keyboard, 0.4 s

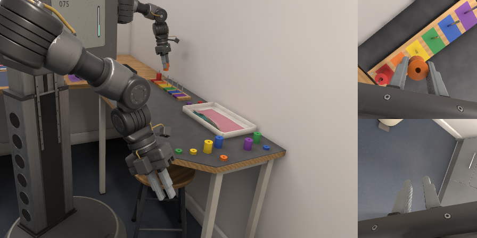R 15 473 623, 48 85 -22, 77 -53 -35, 21. L -30 431 1754, 25 96 -9, -34 0 -94, 31. Base. Camera 563, 4 40 92, 100 -10 0

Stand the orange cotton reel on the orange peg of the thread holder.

L> a11 f2 w35 q3 x10
